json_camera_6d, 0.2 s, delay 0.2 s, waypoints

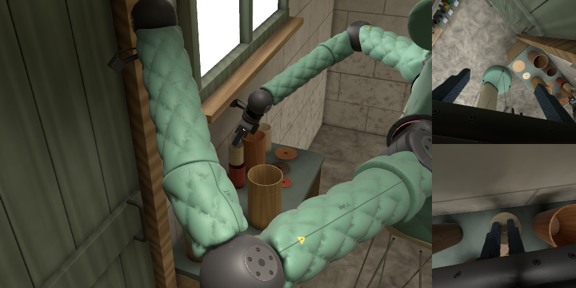R 78 -11 1840, -38 68 63, 34 -53 78, 13. L -108 -60 1008, 4 83 55, -10 -55 83, 110. Camera 1220, -4 -83 -55
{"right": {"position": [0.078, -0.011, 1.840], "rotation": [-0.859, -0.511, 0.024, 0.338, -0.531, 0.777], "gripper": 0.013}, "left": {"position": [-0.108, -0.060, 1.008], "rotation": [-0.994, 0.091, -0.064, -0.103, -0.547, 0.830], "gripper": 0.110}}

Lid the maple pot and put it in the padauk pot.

{"right": {"position": [0.080, 0.000, 1.844], "rotation": [-0.860, -0.510, 0.024, 0.337, -0.531, 0.778], "gripper": 0.000}, "left": {"position": [-0.108, -0.060, 1.009], "rotation": [-0.995, 0.082, -0.056, -0.092, -0.546, 0.833], "gripper": 0.110}}
